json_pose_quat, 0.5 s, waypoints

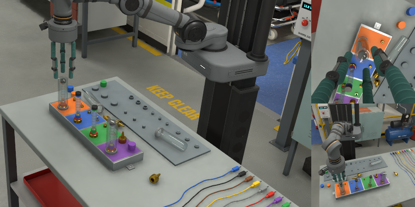R 698 -15 185, -1 0 -100, -29 -96 0, 46. Base. Camera 1232 1496 990, -46 -74 -50, -87 48 9
{"arm": {"position": [0.698, -0.015, 0.185], "rotation": [0.002, 0.989, -0.145, -0.003], "gripper": 0.046}, "base": [0.000, 0.000, 0.000]}

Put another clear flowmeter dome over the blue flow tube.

{"arm": {"position": [0.629, -0.042, 0.188], "rotation": [-0.002, 0.999, 0.036, -0.003], "gripper": 0.068}}
